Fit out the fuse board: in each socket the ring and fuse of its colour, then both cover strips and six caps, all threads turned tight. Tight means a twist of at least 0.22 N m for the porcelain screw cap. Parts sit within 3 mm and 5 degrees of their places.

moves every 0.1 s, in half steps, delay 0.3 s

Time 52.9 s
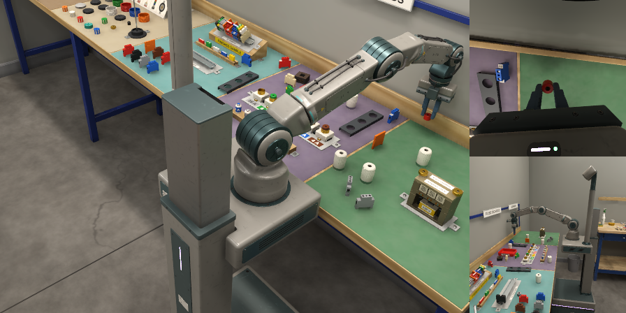C538 R664715595501600500580499440022e595630542

R372500518
R372500520
R374500520
R374500520
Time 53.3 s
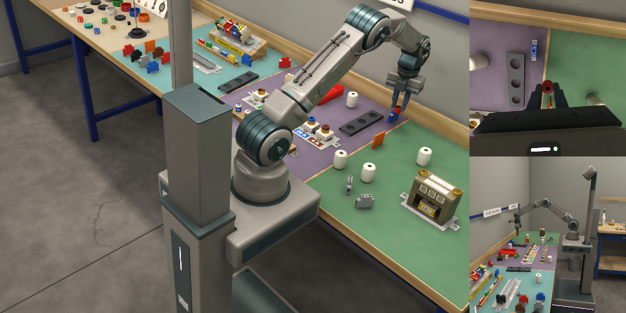C538 R637713599501600500580499439022e582613542

R374498518
R374498518499500502500
R374500520
R374500520
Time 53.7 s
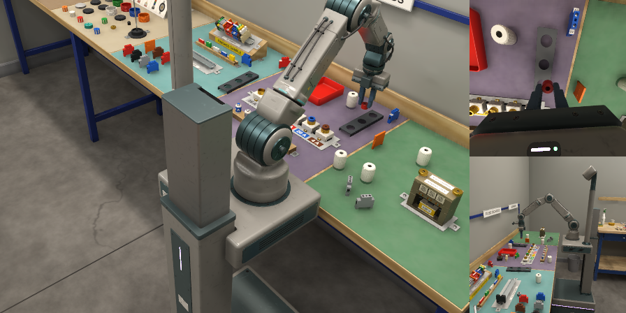C538 R607713604501600500580499439022e568603544

R376500519
R385506517
R398514517
R426524512
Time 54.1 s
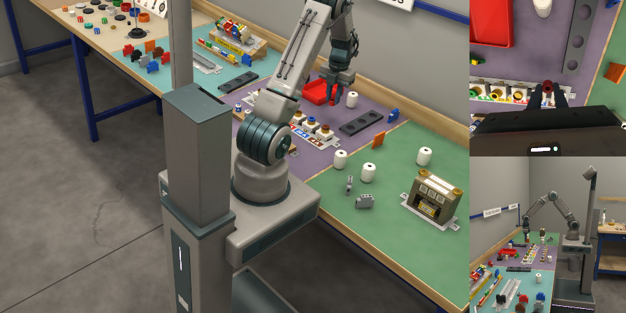C538 R580713608501600500580499439022e555598546

R455532506
R480532503
R494526500
R498516499
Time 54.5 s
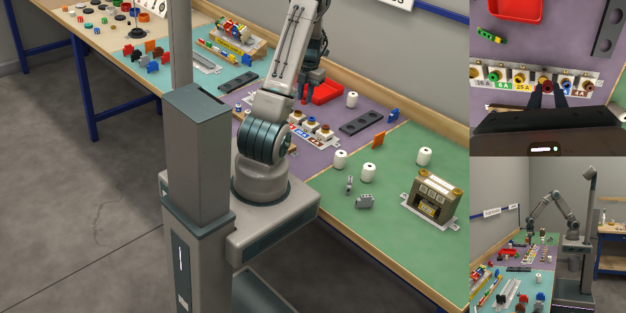C538 R563718610501600499580499439022e549598549

hold
hold
hold
R500502500
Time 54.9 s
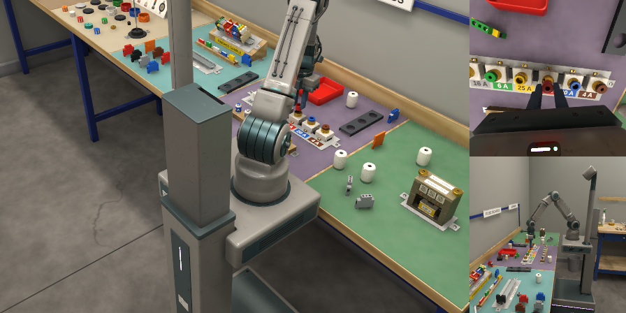C538 R562722611500600500580499439022e549600552

R502504501
R502506501
R502510499
R501512498
R500512500
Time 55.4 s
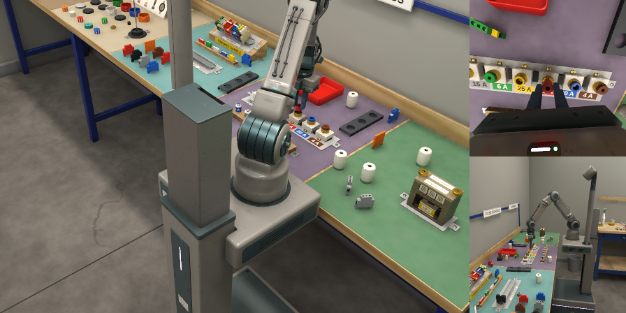C538 R562722611500600500580499439022e549600552

R500510500
R500510500
R500512500
R500512500
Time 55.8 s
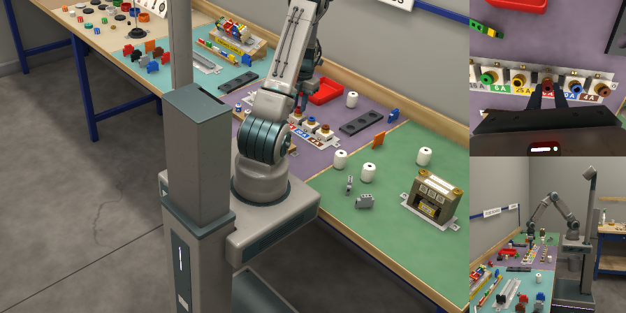C538 R562725611500600499580499439022e550601553

R500512500
hold
hold
R500500500
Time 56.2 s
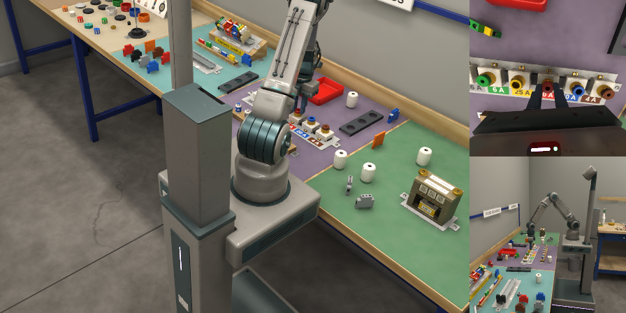C538 R562727611500600500580500439022e550602554

hold
hold
hold
R500500500500500500518
hold
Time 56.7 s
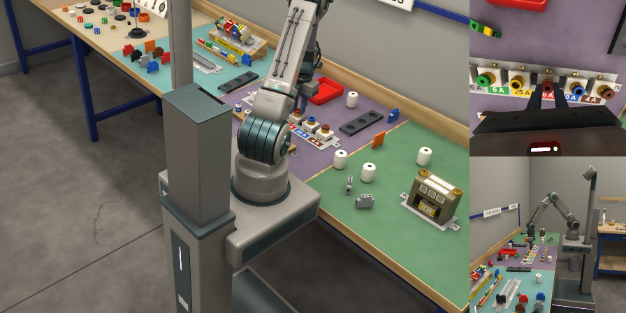C538 R562727611500600500580499439022e550602554

hold
hold
R500496500
R501476498500504500500
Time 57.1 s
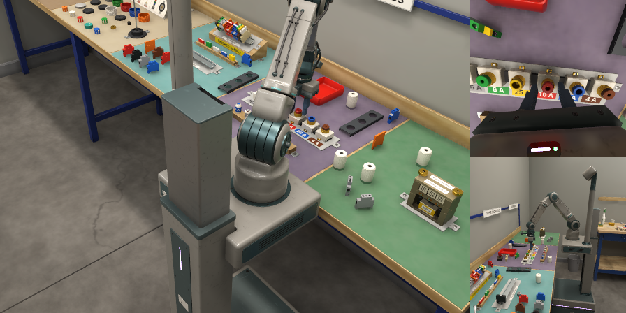C538 R562727611500600500580499439040e550602554

R495452495500510500500
R472438475500512500500
R446442458500510500500
R423462441500510500500
R411482433499512502500
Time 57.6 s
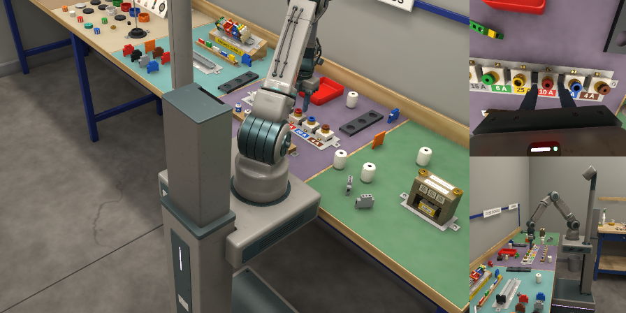C538 R560719609500600500576500435040e547597549

R413496434498512501500
R425504441498510499500
R444510457500510500500
R465516471499510502500
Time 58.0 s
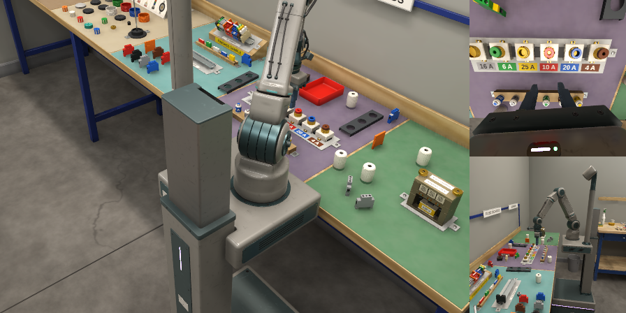C538 R545713597500600500571500430040e536588538

R483520487499506502500
R495522496
hold
hold
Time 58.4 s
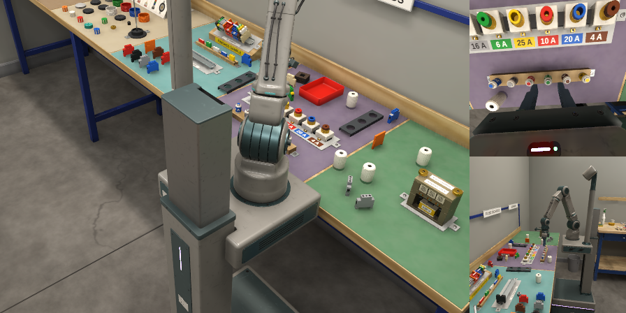C538 R534716588500600499566499425040e532587537

hold
R500524500500500500497
R500548500
R501554498
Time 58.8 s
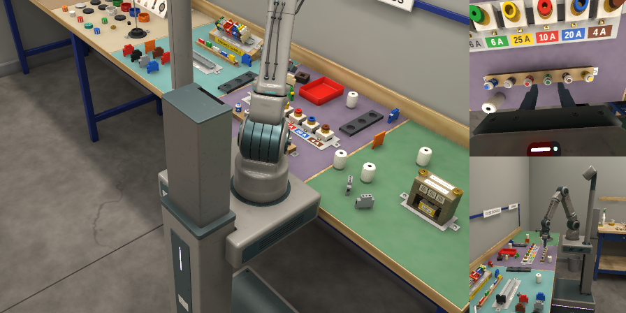C538 R534718588500600499566500425040e533588538

R501544498
R501532498
R500522500
R500512500
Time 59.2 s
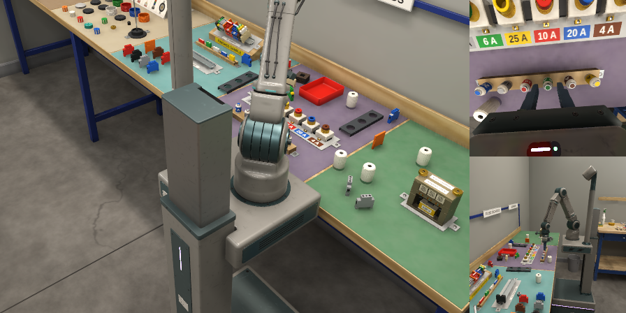C538 R534727588500600499566499425037e534592546

hold
hold
hold
R500498500500502500463
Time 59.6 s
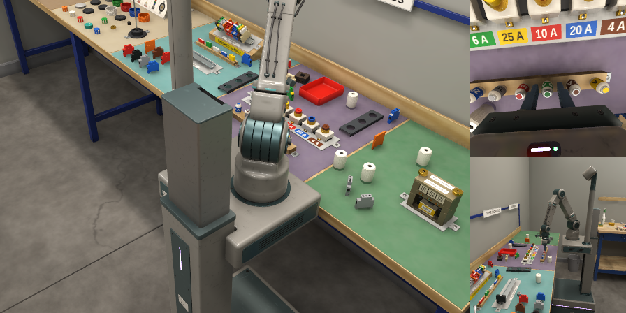C538 R534731588500600499566500425037e534594549

hold
R500500500
hold
hold
hold
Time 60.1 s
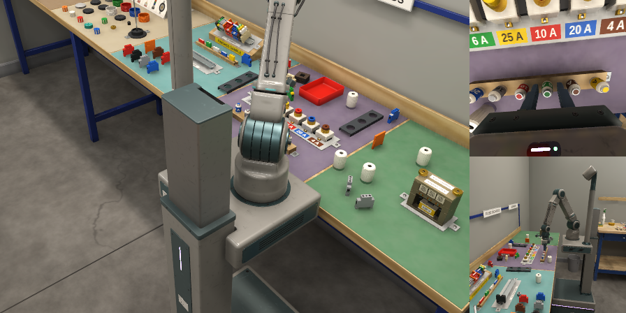C538 R534731588500600499565500424037e534594549

hold
hold
R500484500
R500456500501500498500
R502430509
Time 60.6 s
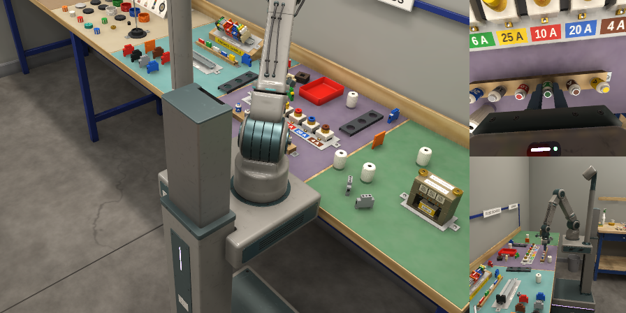C538 R534731588500600499565499424020e534594549

R504410524
R510418553
R516448590
R519478618
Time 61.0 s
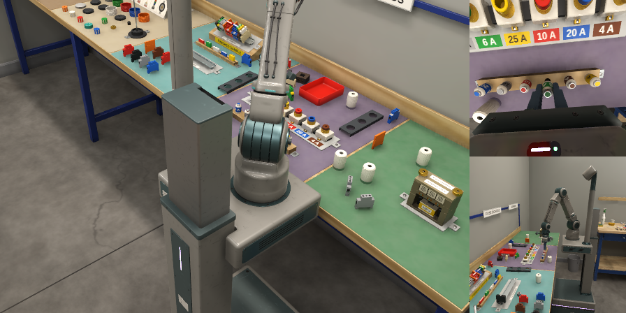C538 R534718590501600500565499424020e532588539

R520494628
R519502622
R520508614
R517518592
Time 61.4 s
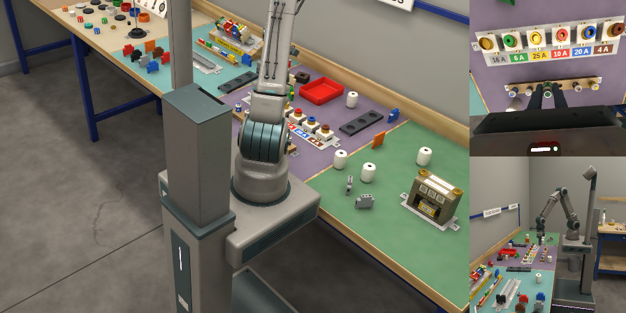C538 R538710613501600499565499424020e534594548

R511526563
R505530535
R502528515
R501520504
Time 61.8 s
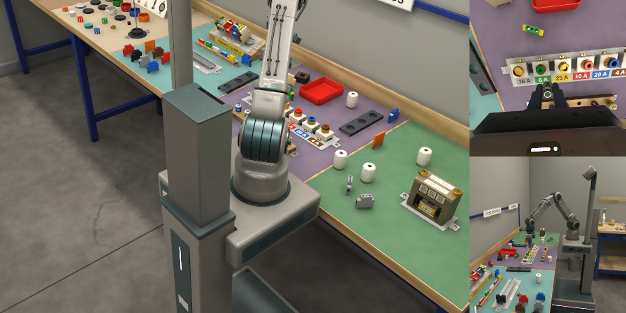C538 R541713632501600499565499424020e537605561

R501510498
R501502498
hold
hold
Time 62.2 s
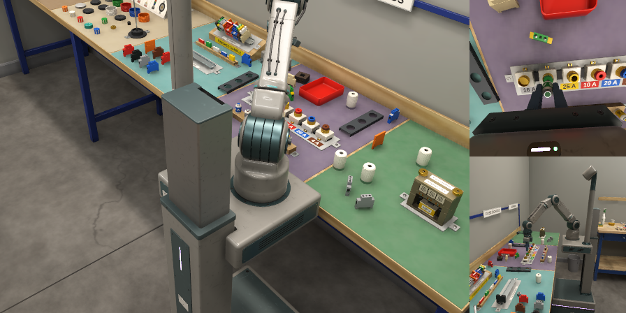C538 R541718635501600499565499424020e537608564

R500500500
R502504499
R502508499
R502510499
R500510500
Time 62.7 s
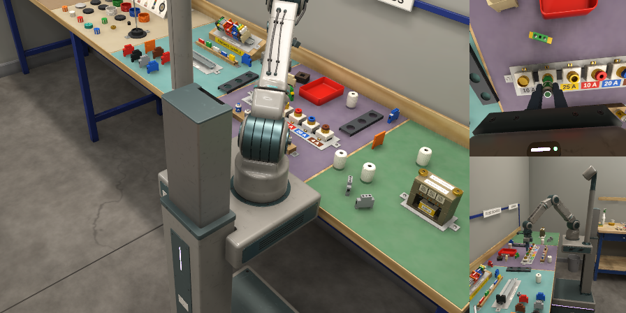C538 R541718635501600500565499424020e537608564

R500510500
R500512500
R501512498
R501512498
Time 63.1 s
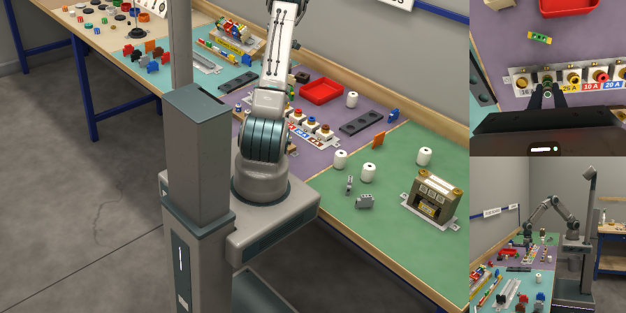C538 R542721635501600500565499424020e537609565

R500510500
R502508501
R500506500
hold
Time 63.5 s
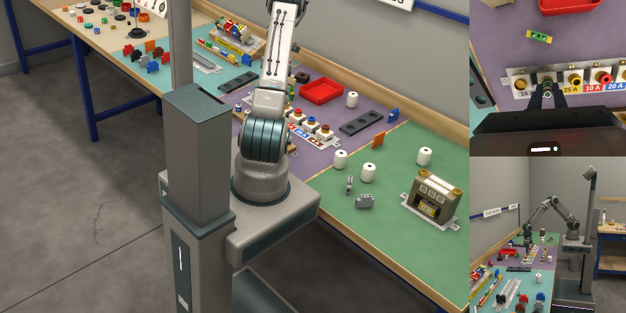C538 R542723635501600500565499424020e537610566

hold
R500500500
hold
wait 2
R500500500500500500518
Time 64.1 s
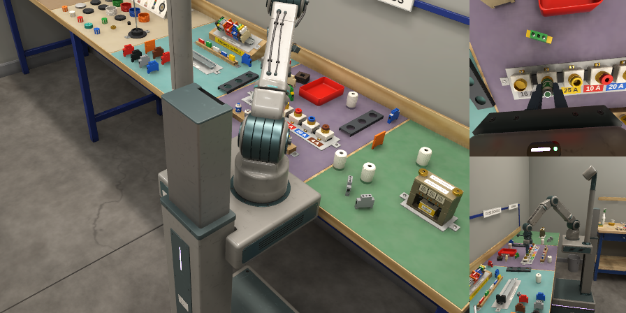C538 R542723635501600500565499424020e537610566

hold
hold
hold
R500492500
R502470501
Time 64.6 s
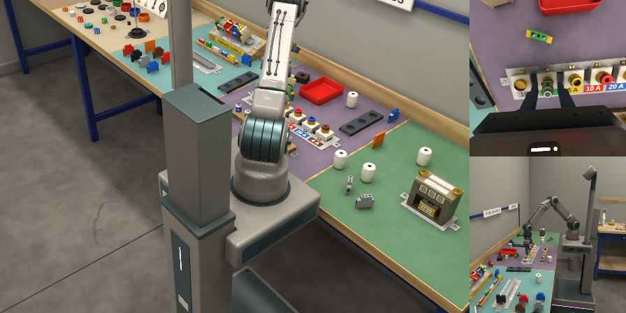C538 R542723635501600500565499424038e537610566

R493450494
R463444477
R432452462
R407472449
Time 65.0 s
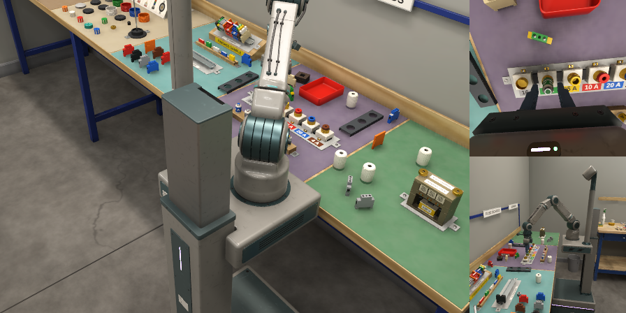C538 R540716634501600500565499424038e537607564

R397490444
R401504445499500502500
R418512454
R443522467
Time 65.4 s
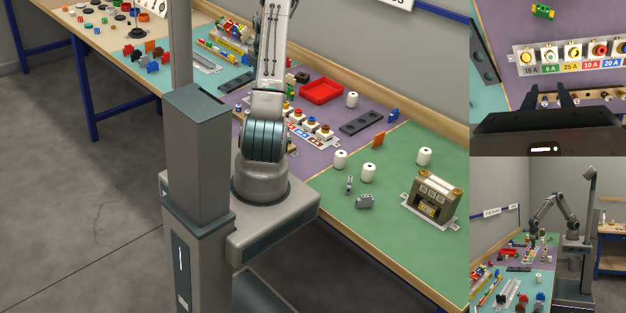C538 R523711624501600500565499424038e528598555

R464528481
R484530491
R497524497
R502512501
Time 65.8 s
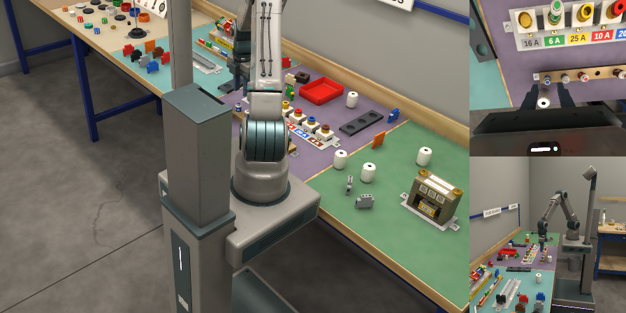C538 R510715617501600500565500424038e522597554

hold
hold
R500524500
R502546499500498500500
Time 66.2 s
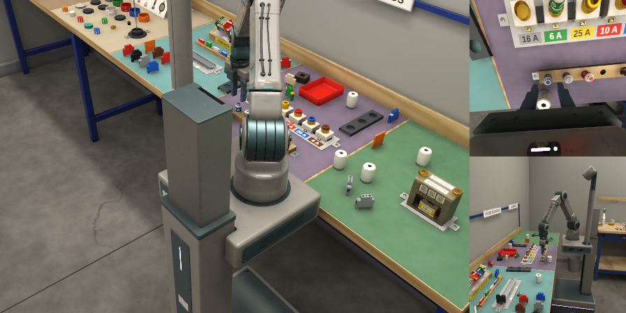C538 R510718617500600500565500424038e521598555

R502552501
R500542500
R501532498
R501524498
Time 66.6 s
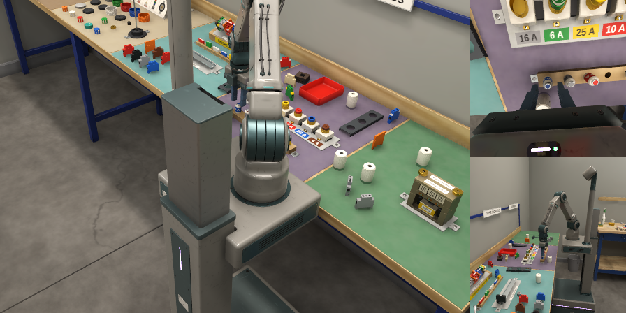C538 R510727617500600500566499425038e521602560

hold
R500502500
R500500500
hold
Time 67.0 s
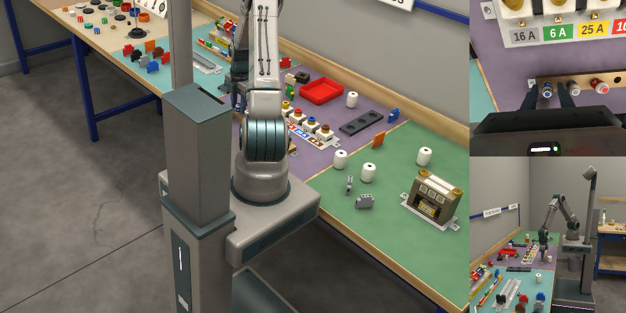C538 R510731617500600500566500425038e521605562

R500500500500500500462
hold
hold
hold
R500496500
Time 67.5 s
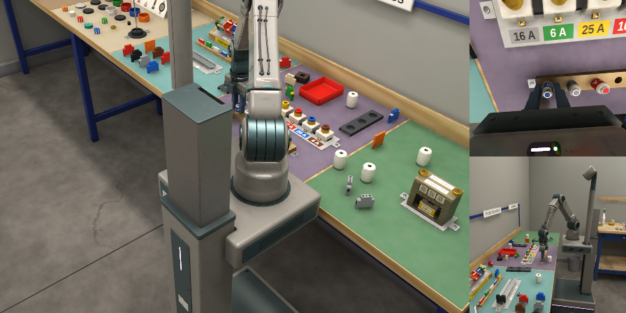C538 R510731617500600500566500425020e521605562

R500472500
R502442499
R507414496
R519400493
R552410486
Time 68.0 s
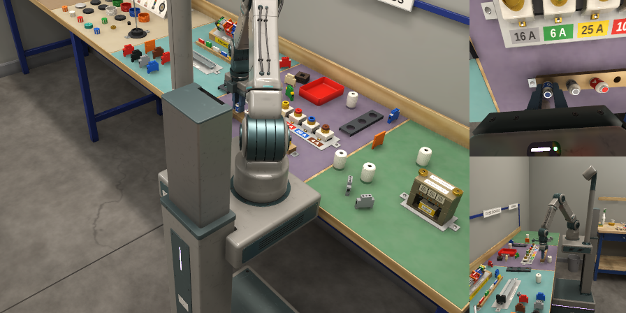C538 R510725617500600500566500425020e521601559

R586432475
R611464469
R619486467
R622498464
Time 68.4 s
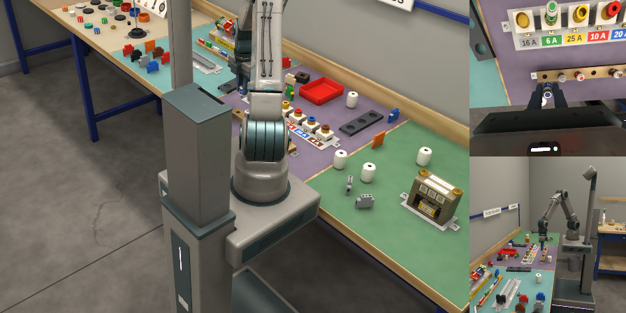C538 R520707613500600500566500425020e526592547

R622500464
R622502464
R620506465499502498500
R609520469
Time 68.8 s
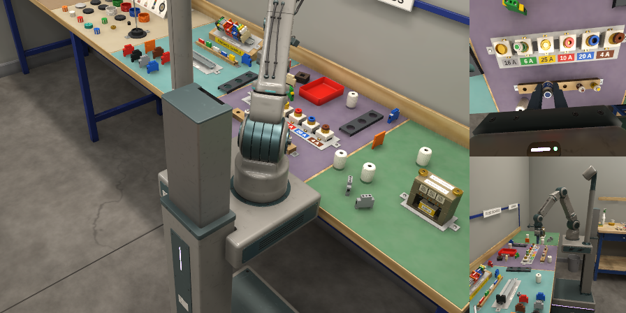C538 R543705607500600500566500425020e536589540

R591534472501500498500
R559544481
R529544492
R509538498
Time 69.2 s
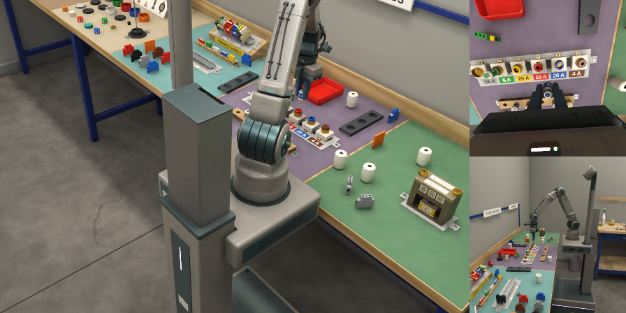C538 R567708600500600499565499424020e545591540

R502528501
R501516498
R500504500
hold
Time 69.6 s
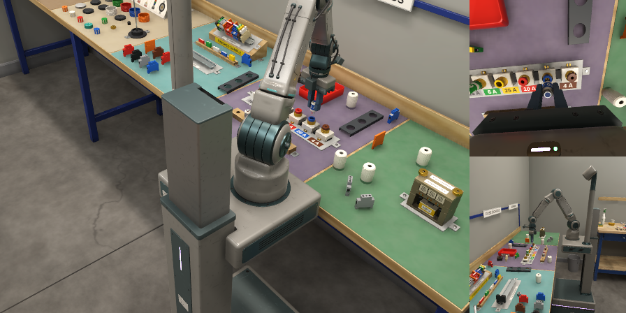C538 R573717598501600499565499424020e549594544

hold
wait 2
R498502499
R498506499
R498510499
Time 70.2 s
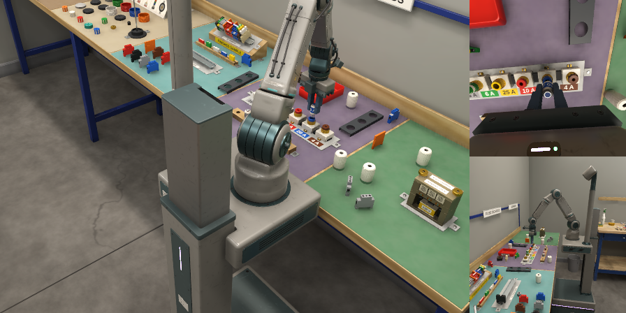C538 R573718598501600500565499424020e549595544

R500510500
R500510500
R500512500
R500512500
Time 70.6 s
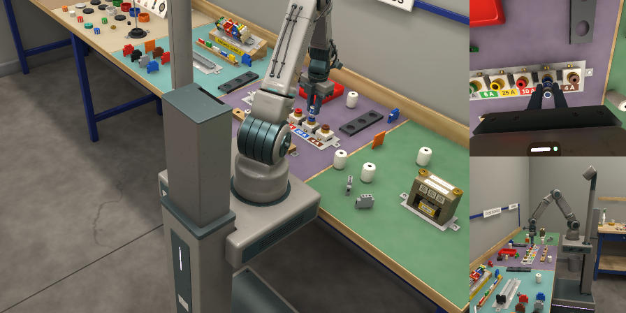C538 R573720598501600500565499424020e550595545

R500510500
R500510500
R500510500
hold
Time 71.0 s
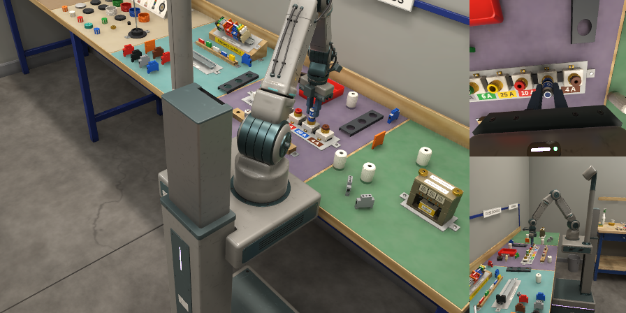C538 R573722598501600500565499424020e550596547

hold
R500500500
hold
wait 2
R500500500500500500518
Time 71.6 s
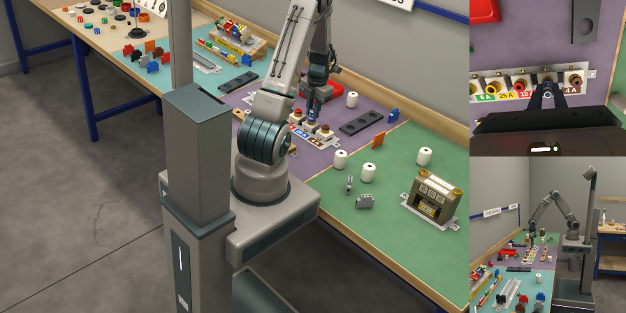C538 R573723598501600500565499424020e550597547

hold
hold
hold
R500494500
R500472500
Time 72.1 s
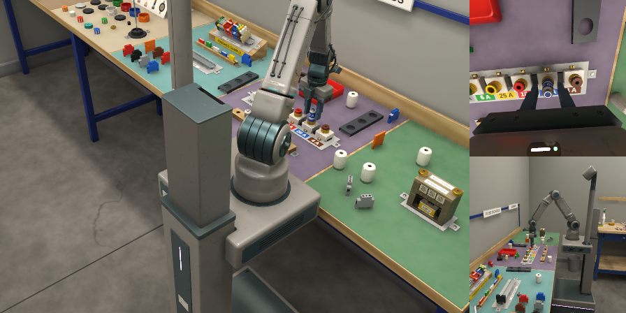C538 R573723598501600500565499424038e550597547

R496450493
R476442466
R455452439
R436472417
R428490409
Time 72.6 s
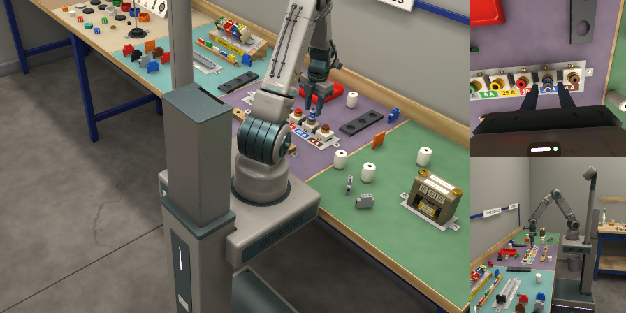C538 R572716597501600500565499424038e547592541

R432502410
R441510421
R458522444
R474528466
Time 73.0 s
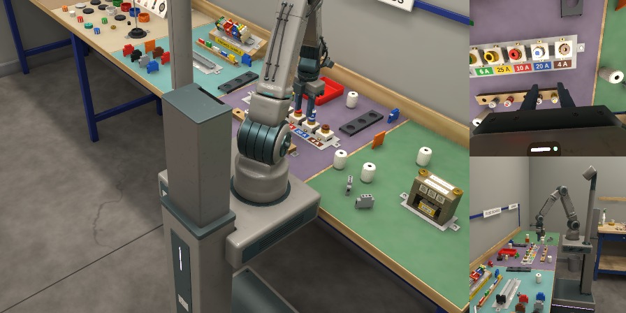C538 R556711577501600500565500424038e538584526

R489530487
R497524495
R500514500
R500504500
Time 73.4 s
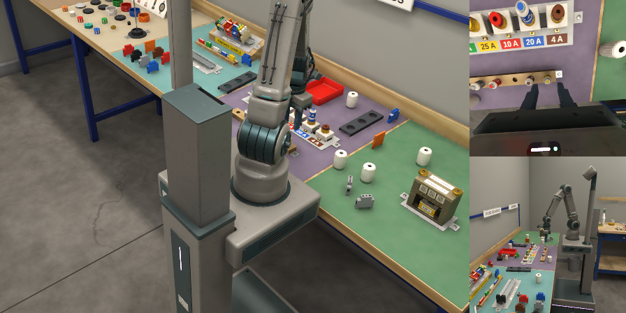C538 R550717569501600500565499424038e536583525

hold
hold
R499524502
R498548501
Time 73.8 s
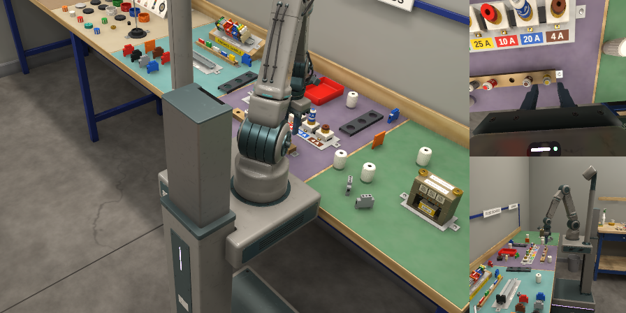C538 R550718569501600500565499424038e537584527

R498552501
R499542502
R500532500
R500522500
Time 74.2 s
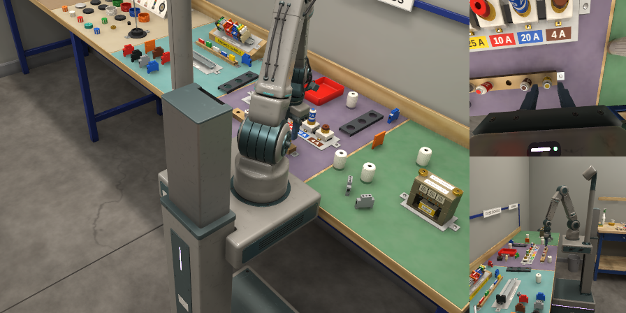C538 R550726569501600499565499424038e539587535

R500512500
hold
hold
hold
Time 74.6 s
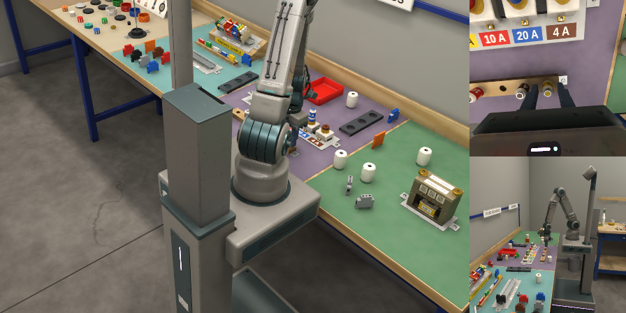C538 R550731569501600500565499424038e541590540

R500500500499500502462
hold
R501500498500500500500
hold
R500484500
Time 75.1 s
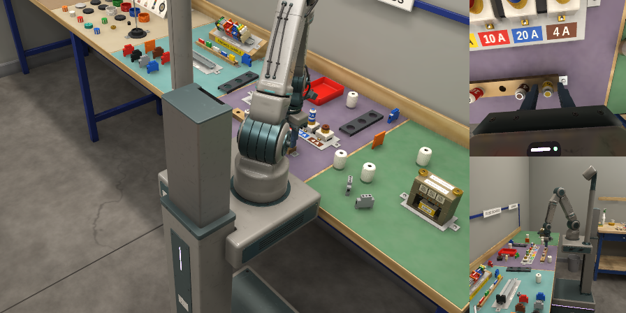C538 R550731569500600499565500424020e542590540

R502456501
R501426504
R499404510
R502404536
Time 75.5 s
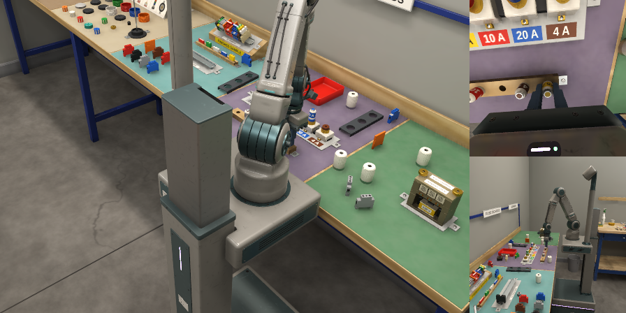C538 R550727569500600500565499424020e540588536

R504422574
R503452607
R504480624
R503496628
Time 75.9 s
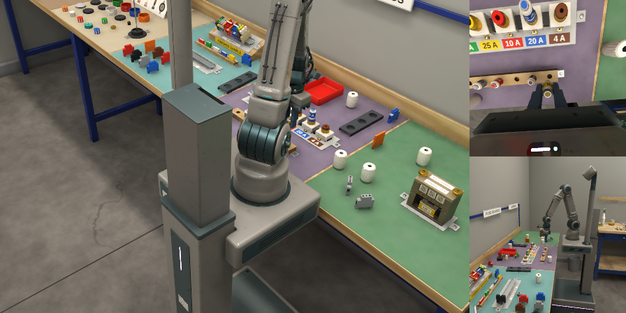C538 R550708577500600500565500424020e535582523

R505502628
R503512621
R503528607
R502540580
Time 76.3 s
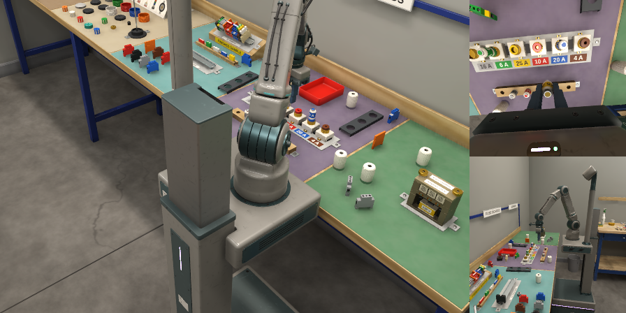C538 R551705601500600499565499424020e538589540

R503546547502500501500
R501544519
R500536506
R500522500
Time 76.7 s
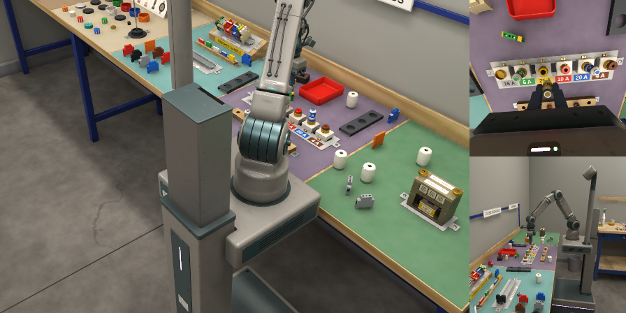C538 R551712621500600499565499424020e541600555

hold
hold
hold
R500500500
